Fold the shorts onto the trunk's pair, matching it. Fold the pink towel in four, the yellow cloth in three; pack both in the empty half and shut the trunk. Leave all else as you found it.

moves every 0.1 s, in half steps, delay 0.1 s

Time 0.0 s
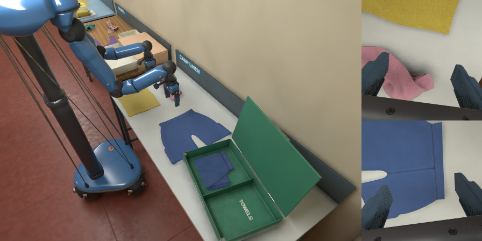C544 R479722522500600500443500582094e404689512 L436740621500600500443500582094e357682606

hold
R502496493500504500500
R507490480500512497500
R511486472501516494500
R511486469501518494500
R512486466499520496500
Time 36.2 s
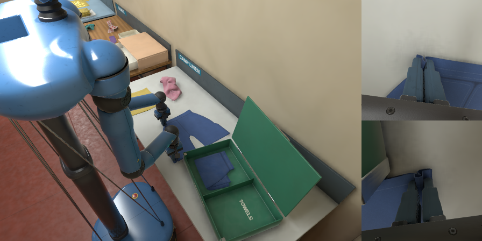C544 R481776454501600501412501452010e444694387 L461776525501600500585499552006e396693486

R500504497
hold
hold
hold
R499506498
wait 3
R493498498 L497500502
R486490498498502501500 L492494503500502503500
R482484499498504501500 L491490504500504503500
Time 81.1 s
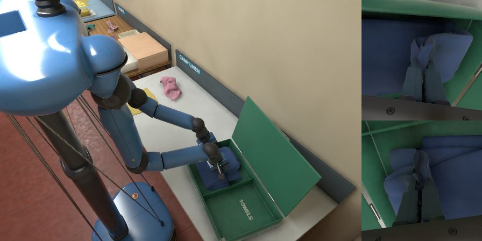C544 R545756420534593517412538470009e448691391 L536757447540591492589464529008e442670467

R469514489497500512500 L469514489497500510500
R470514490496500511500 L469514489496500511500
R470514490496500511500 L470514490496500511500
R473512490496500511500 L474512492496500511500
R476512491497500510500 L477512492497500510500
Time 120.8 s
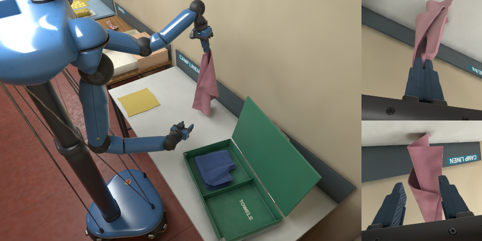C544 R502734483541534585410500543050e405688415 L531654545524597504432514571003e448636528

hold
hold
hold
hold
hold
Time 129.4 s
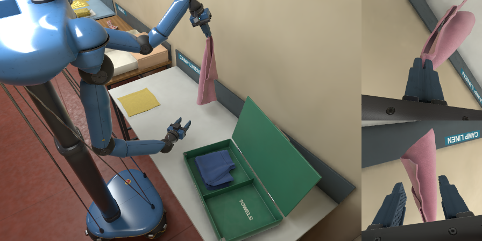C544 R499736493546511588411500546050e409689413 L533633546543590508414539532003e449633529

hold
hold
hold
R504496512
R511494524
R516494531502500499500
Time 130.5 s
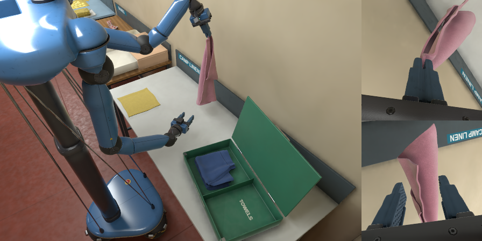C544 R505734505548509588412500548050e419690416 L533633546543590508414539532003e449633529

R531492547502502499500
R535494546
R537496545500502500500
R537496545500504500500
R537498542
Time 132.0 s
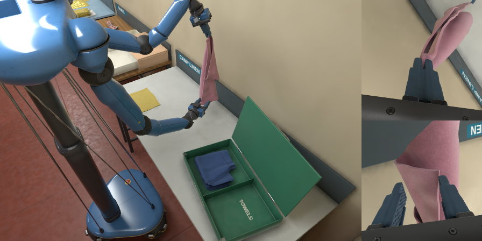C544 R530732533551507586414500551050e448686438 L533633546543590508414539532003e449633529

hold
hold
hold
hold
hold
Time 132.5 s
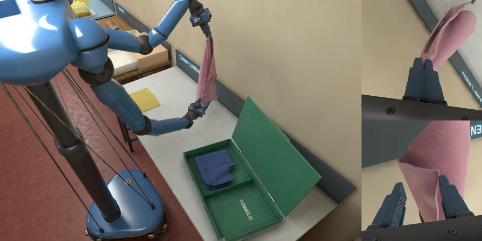C544 R530732533551507586414500551050e447686438 L533633546543590508414539532003e449633529

hold
hold
hold
hold
hold
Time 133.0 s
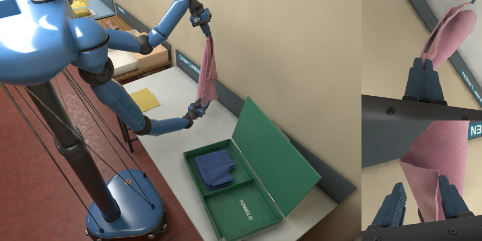C544 R530732533551507586414500551050e447686438 L533633546543590508414539532003e449633529

hold
hold
hold
hold
hold
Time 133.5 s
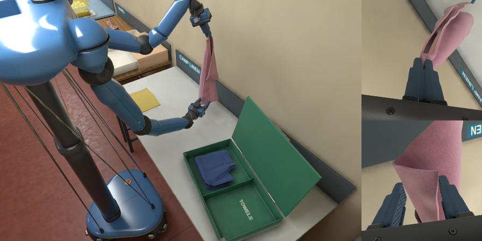C544 R530732533551507586414500551050e447686438 L533633546543590508414539532003e449633529

hold
hold
hold
hold
hold
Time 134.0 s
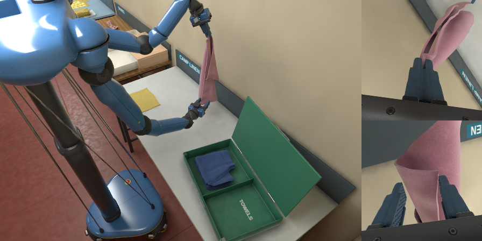C544 R530732533551507586414500551050e447686438 L533633546543590508414539532003e449633529

hold
hold
hold
hold
hold
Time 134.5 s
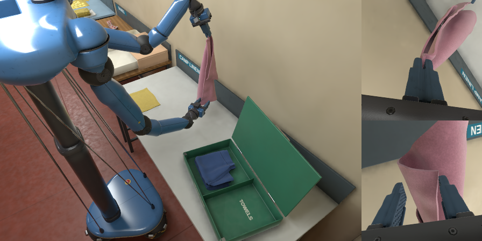C544 R530732533551507586414500551050e447686438 L533633546543590508414539532003e449633529

hold
hold
hold
hold
hold
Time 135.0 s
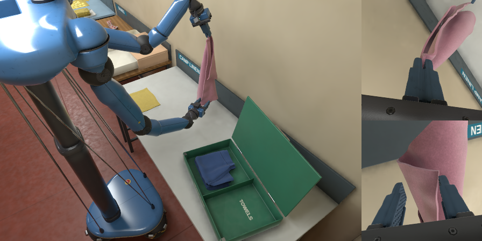C544 R530732533551507586414500551050e447686438 L533633546543590508414539532003e449633529

hold
hold
hold
hold
hold
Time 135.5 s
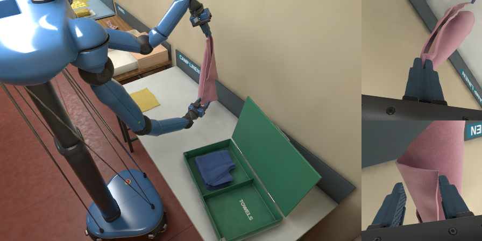C544 R530732533551507586414500551050e447686438 L533633546543590508414539532003e449633529

hold
hold
hold
hold
hold
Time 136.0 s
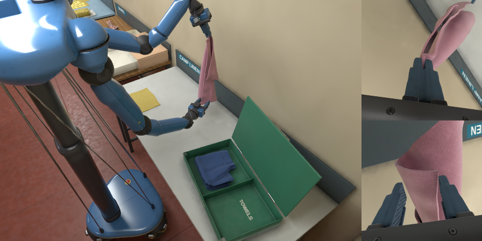C544 R530732533551507586414500551050e447686438 L533633546543590508414539532003e449633529

hold
R495498494500500500540
R492498489500500500540
R490498487500500500540
R487498490500500500540
R489498496500500500540
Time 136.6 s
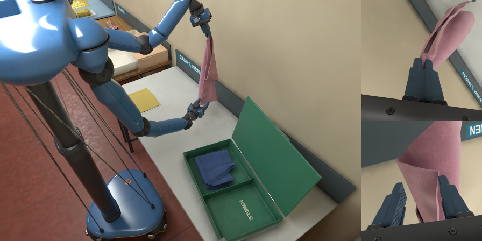C544 R528732531551507586414500551050e445687436 L533633546543590508414539532003e449633529

R494500502500500500530
R499500506
R502500509
R504500509
R504500509
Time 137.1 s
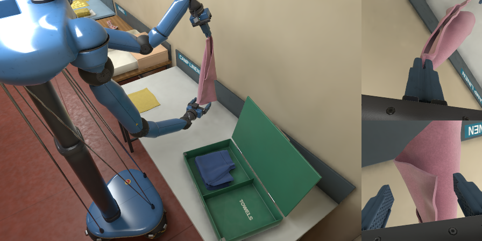C544 R527732531551507586414500551090e445687436 L533633546543590508414539532003e449633529

R503502508
R503506508
hold
hold
hold
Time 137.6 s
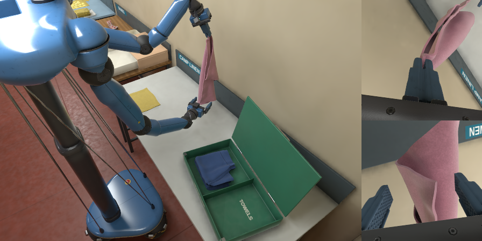C544 R528733534551507586414500551094e447686439 L533633546543590508414539532003e449633529

hold
hold
hold
hold
hold
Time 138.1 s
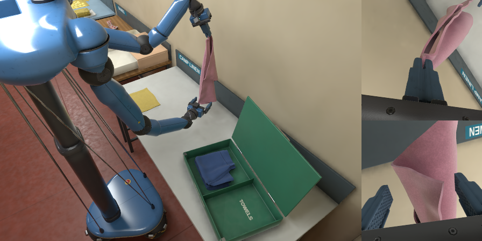C544 R528733533551507586414500551094e447687439 L533633546543590508414539532003e449633529

hold
hold
hold
hold
hold
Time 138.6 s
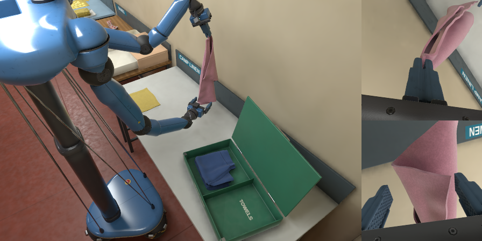C544 R528733533551507586414500551094e447687439 L533633546543590508414539532003e449633529

hold
hold
hold
hold
hold
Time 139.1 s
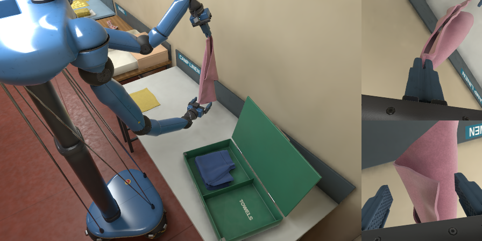C544 R528733533551507586414500551094e447687439 L533633546543590508414539532003e449633529

hold
hold
hold
hold
hold
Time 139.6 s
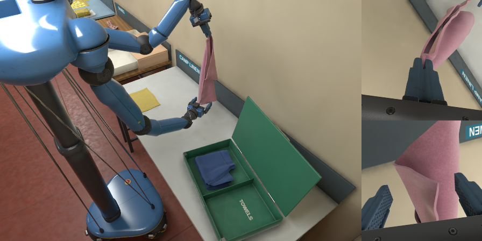C544 R528733533551507586414500551094e447687439 L533633546543590508414539532003e449633529

hold
hold
hold
hold
hold
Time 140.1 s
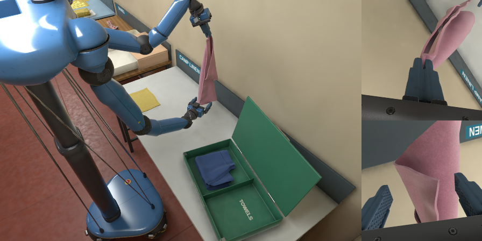C544 R528733533551507586414500551094e447687439 L533633546543590508414539532003e449633529

hold
hold
hold
hold
hold
hold
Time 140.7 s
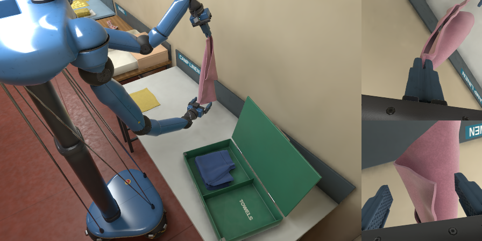C544 R528733533551507586414500551094e447687439 L533633546543590508414539532003e449633529

hold
hold
hold
hold
hold
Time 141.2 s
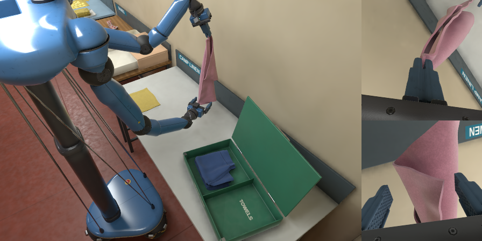C544 R528733533551507586414500551094e447687439 L533633546543590508414539532003e449633529

R498498501500500500460
R496500508500500500460
R492500516500500500460
R490500520
R490502517500500500460
R493502510500500500460
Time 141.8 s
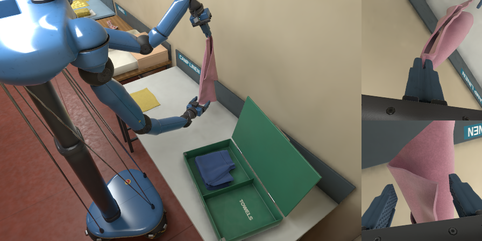C544 R527733536551507586414500551071e447686440 L533633546543590508414539532003e449633529

R497498502500500500460
R500498500500500500460
R500500500500500500490
R500500500500500500493
hold
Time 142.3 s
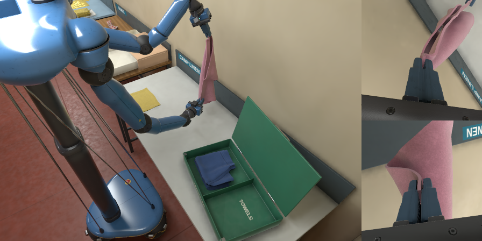C544 R526733538551507586414500551007e448686441 L533633546543590508414539532003e449633529

hold
hold
hold
R499498498
hold
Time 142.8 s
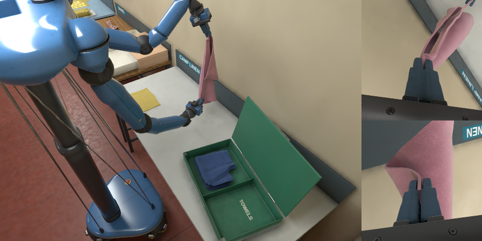C544 R526733538551507586414500551007e448686441 L533633546543590508414539532003e449633529

hold
hold
hold
hold
hold
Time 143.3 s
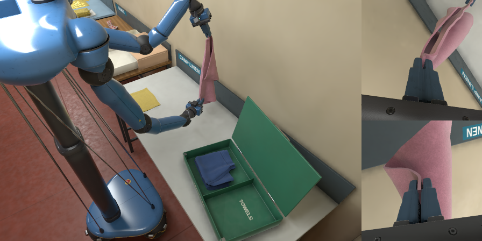C544 R526733538551507586414500551007e448686441 L533633546543590508414539532003e449633529

hold
hold
hold
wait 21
R500498500499498498500 L498500501
R502498493496496498500 L492502506499498496500
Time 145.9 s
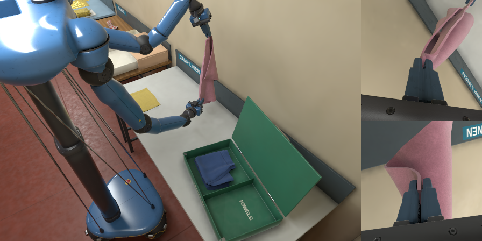C544 R526733538550507586414501550007e448686441 L533633546543590508414539532003e449633529

R505498486493496498500 L486506511500496493500
R505500484490496497500 L482508516500496493500
R505498484489496496500 L480508517500496493500
R507496482489496496500 L480508517498494494500
R507496482489496496500 L481510514498494494500
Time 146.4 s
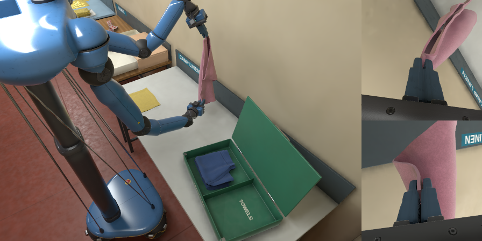C544 R528733534547512587412507547007e447687438 L529635550549587509415544529003e446639530

R507496482489494496500 L481512514497496492500
R508496481488494497500 L480512517495496494500
R508494481488494497500 L479514518495494494500
R507492480486494495500 L477516520495494494500
R506492478485494494500 L476516521495494494500
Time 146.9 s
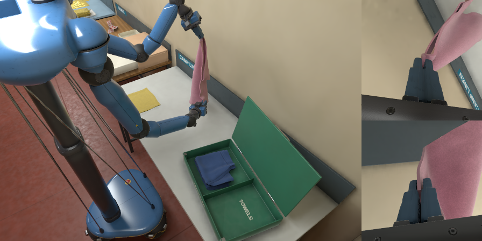C544 R530732529543521588410515541007e445688434 L524638555553584508417551523003e441647533

R506492478485494494500 L474518519494494495500
R507490480484492495500 L473520520492494496500
R510490477482492493500 L473522520492494496500
R509490476482492493500 L471524522491494494500
R508488477481492494500 L471526522491492494500
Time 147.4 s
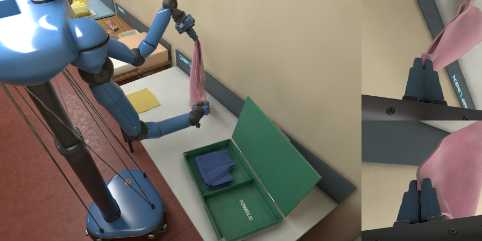C544 R532729523539532586409526531007e444688432 L516644561557582506418556514003e434655537

R506486478480490493500 L470528523489492496500
R508484477480490493500 L470528523489492496500
R508482477480490493500 L470530523489492496500
R508482477478490491500 L470532520489492498500
R508482477478490491500 L470534520489492498500
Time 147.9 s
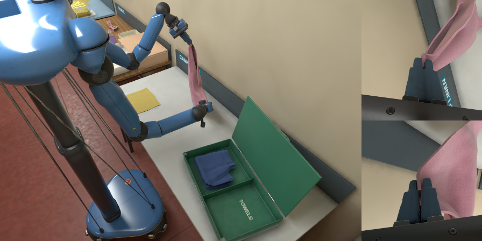C544 R534725516534546582409537517007e444688430 L508652567560580502420560502003e425663540

R506480478478490494500 L470534520486492498500
R506480478478490494500 L472534519486492498500
R507480480478490491500 L472536519486492498500
R506478481478490491500 L470538517487492500500
R504478482480490493500 L472536516487492500500
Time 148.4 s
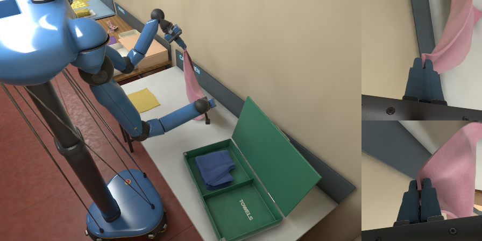C544 R536719510530562573411546498007e447688431 L500664573561579496421560487003e414671542

R504478482480492493500 L472536516487492500500
R505476484480492493500 L474538515486492501500
R502476486480490493500 L475536514486492501500
R502478486480490493500 L477536512487492500500
R503478488481492494500 L478536511488492501500
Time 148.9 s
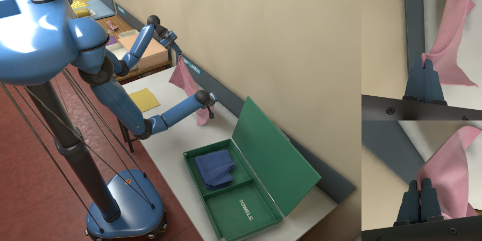C544 R537714505529572563415550482007e450687432 L493673577562578491423558475003e408674542

R502478489482492496500 L478534511488492501500
R500478490484492495500 L480532507488492501500
R501478492485492494500 L480532507490494500500
R501478492485492494500 L482530506491494502500
R500480493485494494500 L485530506491494502500
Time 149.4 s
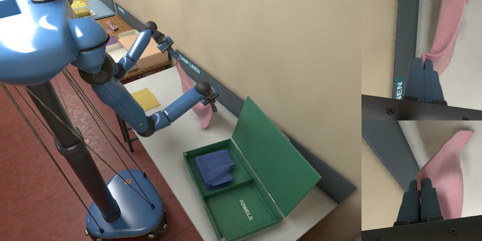C544 R538708502529580553420551468007e453685435 L488682579562577487424554464003e401678541

R500482493486494495500 L486528505491494502500
R501480494488494497500 L486526505491494502500
R499482496488494497500 L488524504493494500500
R499484496488496497500 L490524503493494500500
R498484497489496496500 L488524501493496500500
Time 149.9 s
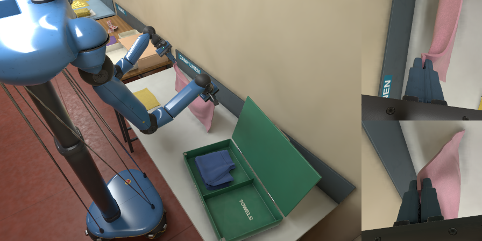C544 R538703501529585544424549457007e457684438 L484691581562577484426550455003e396681540

R498482497490496497500 L488522501493496500500
R498482497490494497500 L491520502493496500500
R500486497490496497500 L491520502496496501500
R499492498
L497504500498498501500
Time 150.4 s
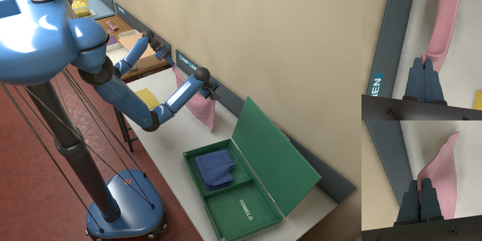C544 R537699500530587538427547450007e458683440 L482696581562576482427547450003e394682539

hold
hold
hold
hold
hold
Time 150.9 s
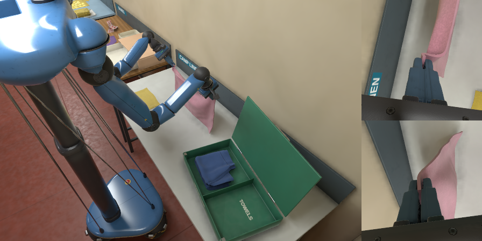C544 R537699500530588538427547450007e458683440 L482696581562577482427547450003e394682539

hold
L500498500
hold
hold
hold
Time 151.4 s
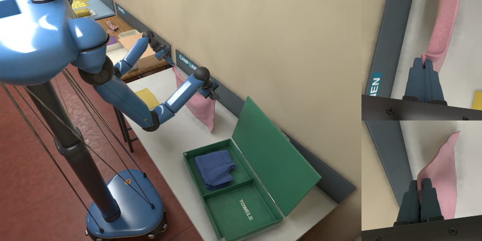C544 R537699500530588538427547450007e458683440 L482696581562577482427547450003e394682539

hold
hold
hold
hold
hold
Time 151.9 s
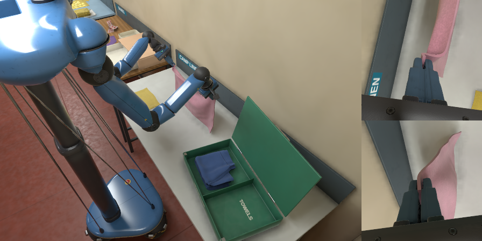C544 R537699500530588538427547450007e458683440 L482696581562577482427547450003e394682539

hold
hold
hold
hold
hold
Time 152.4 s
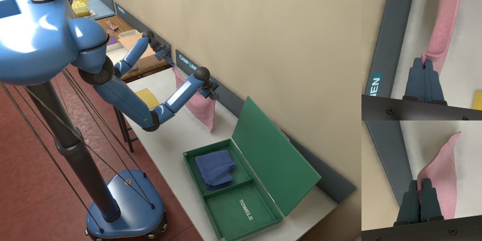C544 R537699500530588538427547450007e458683440 L482696581562577482427547450003e394682539

hold
hold
hold
hold
hold
